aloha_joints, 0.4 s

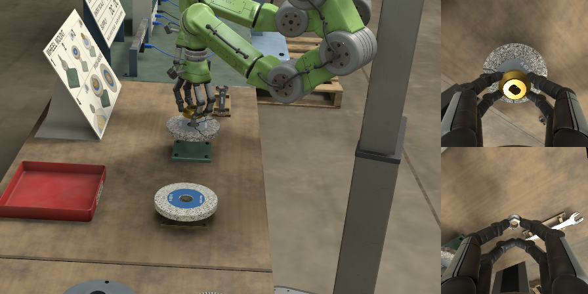R joints -5 -20 84 41 132 132 -122, 494 -164 141, 0 0 -100, -20 -98 0, 14, tips 18 -14 146, 18 16 147, -18 7 143, -18 -4 143. L joints -19 -37 75 74 121 147 -72, 391 91 136, 0 0 -100, 85 -53 0, 39, tips 19 28 146, 18 -27 146, -18 -28 146, -18 29 146. Torso joints 843. Base. Camera -144 1710 895, 24 -86 -45, -95 -29 6
[-0.334, -0.652, 1.314, 1.300, 2.108, 2.561, -1.252, 0.31, 0.019, 0.028, 0.146, 0.018, -0.027, 0.146, -0.018, -0.028, 0.146, -0.018, 0.029, 0.146, -0.080, -0.346, 1.465, 0.708, 2.297, 2.309, -2.136, 0.11, 0.018, -0.014, 0.146, 0.018, 0.016, 0.147, -0.018, 0.007, 0.143, -0.018, -0.004, 0.143, 0.843, 0.000, 0.000, 0.000]

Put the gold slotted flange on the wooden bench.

[-0.112, -0.702, 1.439, 1.233, 2.091, 2.584, -1.488, 0.19, 0.018, 0.013, 0.141, 0.018, -0.005, 0.139, -0.018, -0.005, 0.138, -0.018, 0.004, 0.139, -0.080, -0.347, 1.465, 0.709, 2.297, 2.308, -2.136, 0.00, 0.018, 0.001, 0.140, 0.019, -0.009, 0.135, -0.018, -0.005, 0.137, -0.018, 0.009, 0.136, 0.844, 0.000, 0.000, 0.000]
